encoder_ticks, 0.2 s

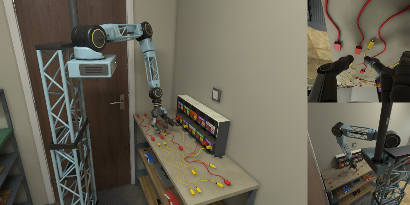R joints -55 80 -20 111 27 -2 -1, 492 171 65, 16 -35 -93, 91 41 0, 29, tips 0 -28 176, 30 122 159, 0 25 178, -30 125 157. Torso joints 953. Base. Camera 285 -1076 737, 11 94 -34, 99 -11 2
1425,2963,1825,3316,2350,2030,2035,29,0,-28,176,30,122,159,0,25,178,-30,125,157,953,0,0,2048

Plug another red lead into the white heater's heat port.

1430,2976,1827,3306,2352,2028,2038,29,0,-27,176,30,125,157,0,25,179,-30,124,156,953,0,0,2048
